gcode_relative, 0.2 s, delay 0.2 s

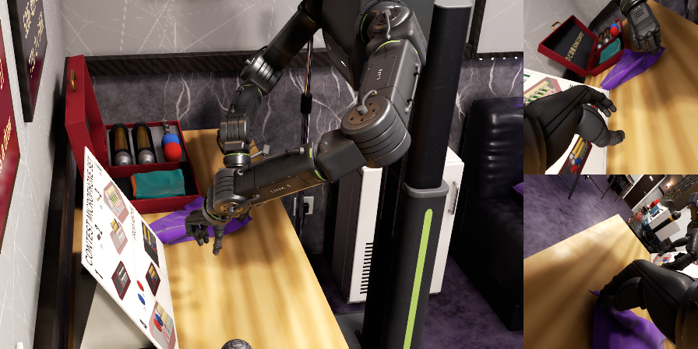R 355 81 35, 8 0 -100, -2 100 0, 0, tips 12 30 106, 20 40 105, 6 43 107, -8 36 47, -18 35 43. L 459 284 96, -1 0 -100, -44 90 0, 33, tips 13 -17 104, 20 -62 106, 5 -62 105, -8 -34 56, -18 -33 50. Base. Camera 612 1489 911, -18 -86 -47, -98 19 3

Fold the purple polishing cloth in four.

T1 G91 G1 X-4.0 Y1.3 Z-0.5 A0.0 B0.4 C0.0 S0.0
T2 G91 G1 X0.0 Y0.0 Z0.0 A0.0 B0.0 C0.0 S32.3
